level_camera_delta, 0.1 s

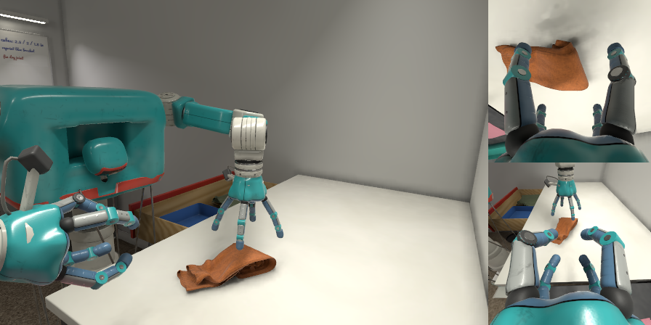R -163 179 362, 56 28 78, 46 68 -57, 50, tips 0 -32 123, 31 0 123, 0 31 123, -31 0 124. L 12 289 631, 0 100 -1, 20 1 98, 126, tips 0 73 124, 73 0 123, 0 -73 123, -73 0 123. Base. Camera 1177, 0 21 98, 100 -2 0

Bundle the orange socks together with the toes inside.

R500500500500500500499t500500500i500500500m500500500r500500500 L500508499500500500499t500500500i500500500m500500500r500500500 B500500500
